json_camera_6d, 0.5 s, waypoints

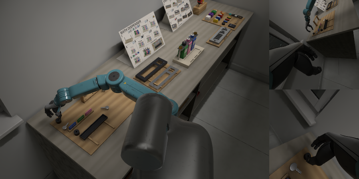R -457 153 1301, 0 70 71, -94 -25 25, 41, tips 15 19 124, 24 75 126, 7 75 125. L -465 473 813, 0 70 72, 12 71 -69, 35, tips 15 -22 124, 24 -72 126, 6 -72 125. Base. Camera 1139, 1 -70 -72
{"right": {"position": [-0.457, 0.153, 1.301], "rotation": [-0.352, 0.668, -0.656, -0.936, -0.248, 0.250], "gripper": 0.041, "thumb": [0.015, 0.019, 0.124], "index": [0.024, 0.075, 0.126], "middle": [0.007, 0.075, 0.125]}, "left": {"position": [-0.465, 0.473, 0.813], "rotation": [0.992, -0.087, 0.089, 0.125, 0.710, -0.693], "gripper": 0.035, "thumb": [0.015, -0.022, 0.124], "index": [0.024, -0.072, 0.126], "middle": [0.006, -0.072, 0.125]}, "base": [0.000, 0.000, 0.000]}

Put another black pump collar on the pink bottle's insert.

{"right": {"position": [-0.464, 0.169, 1.354], "rotation": [-0.421, 0.648, -0.635, -0.907, -0.306, 0.290], "gripper": 0.041, "thumb": [0.015, 0.019, 0.124], "index": [0.024, 0.075, 0.126], "middle": [0.007, 0.075, 0.125]}, "left": {"position": [-0.464, 0.473, 0.813], "rotation": [0.992, -0.087, 0.089, 0.124, 0.711, -0.693], "gripper": 0.035, "thumb": [0.016, -0.022, 0.124], "index": [0.024, -0.072, 0.126], "middle": [0.006, -0.072, 0.125]}, "base": [0.000, 0.000, 0.000]}
